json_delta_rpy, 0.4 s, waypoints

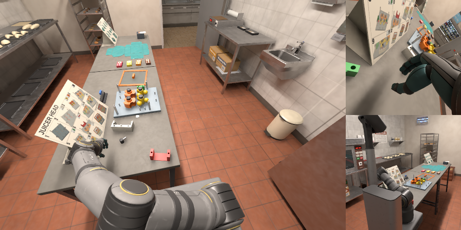R 401 417 103, 0 0 -100, 100 -3 0, 34, tips 13 16 105, 17 63 105, 4 62 105. Base. Head -12 47. Camera 18 144 713, 67 -14 -73, -20 -98 0

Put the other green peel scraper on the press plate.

{"arm": {"position": {"x": -37.7, "y": 103.2, "z": 36.4}, "rotation": {"roll": 0.2, "pitch": 0.3, "yaw": 25.9}, "grip": 0.41, "thumb": {"thumb_x": 0.2, "thumb_y": 0.0, "thumb_z": 0.0}, "index": {"index_x": 0.0, "index_y": 0.1, "index_z": 0.0}, "middle": {"middle_x": 0.0, "middle_y": 0.1, "middle_z": 0.0}}, "base": {"forward": 0.0, "left": 0.1, "turn_left": 0.0}}
